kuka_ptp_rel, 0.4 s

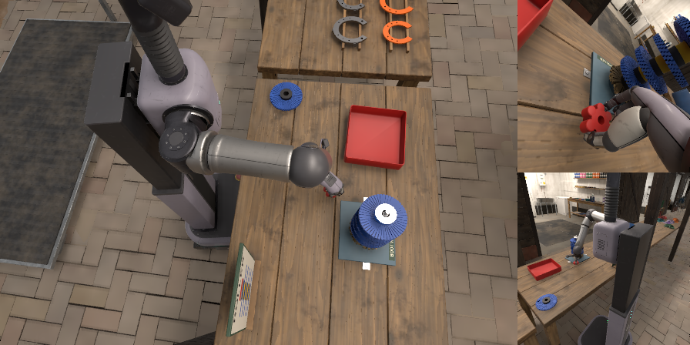R joints 101 18 28 107 50 61 -27, 454 -145 56, 0 0 -100, 74 -68 0, 22, tips 13 16 104, 13 63 105, 5 38 53, -8 36 47. Torso joints 846. Base. Camera 282 -510 1141, -6 38 -92, 100 -3 -8

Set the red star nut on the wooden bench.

PTP_REL {A1 -3.38, A2 -1.17, A3 -0.37, A4 -3.32, A5 -1.24, A6 -0.81, A7 1.01}
GRIP(6.9)
